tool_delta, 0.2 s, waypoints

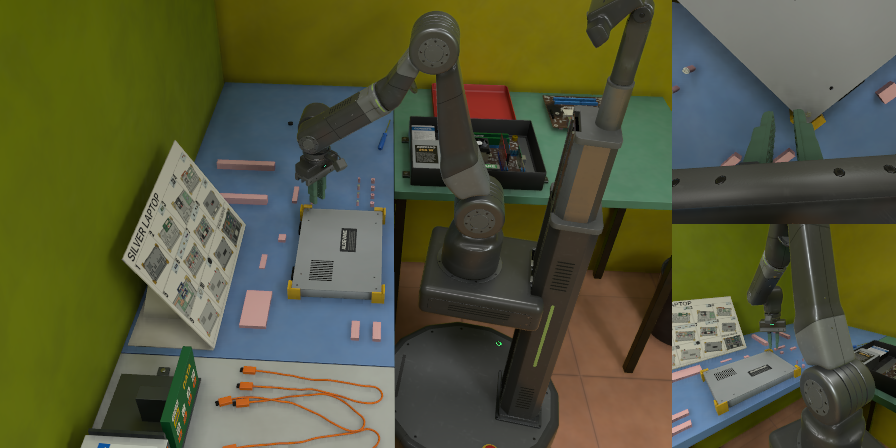R -45 1086 1392, 0 100 -1, -67 -1 -74, 18. Base. Camera 1151, 0 65 76, 100 0 0

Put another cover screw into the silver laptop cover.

R507399499501500452500 B499501499
